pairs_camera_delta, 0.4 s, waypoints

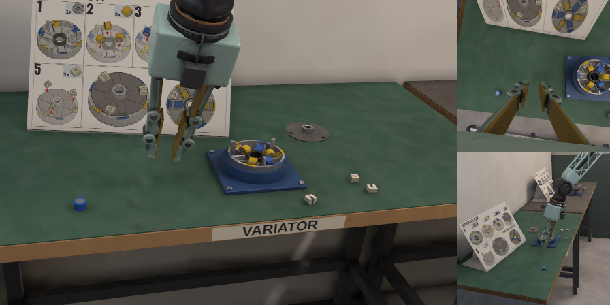R -106 -12 933, -27 71 65, 96 11 27, 29. Camera 529, 7 -88 -47

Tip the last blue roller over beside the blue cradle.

position x=-129 y=+57 z=-57 rotation rx=+8.7 ry=-12.1 rz=-13.5 grip=+5
